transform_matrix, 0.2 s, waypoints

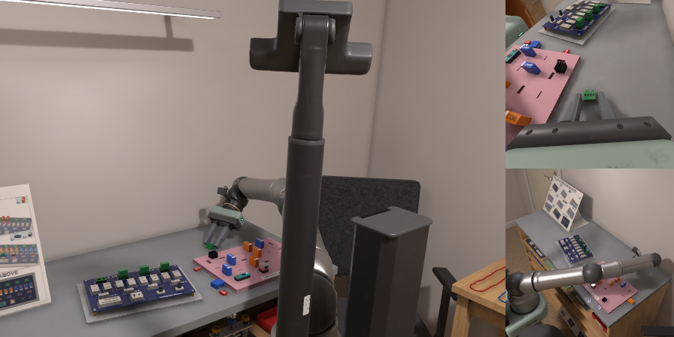R 619 -161 16, -26 72 -64, 94 35 0, 30. Base. Camera -530 623 625, 75 -61 -25, -62 -78 4
matrix: -0.223 0.938 -0.264 0.619 0.599 0.345 0.723 -0.161 0.769 0.004 -0.639 0.016; gripper: 0.030
base: 0.000 0.000 0.000

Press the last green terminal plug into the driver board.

matrix: -0.223 0.938 -0.263 0.619 0.599 0.345 0.723 -0.160 0.769 0.004 -0.639 0.016; gripper: 0.000
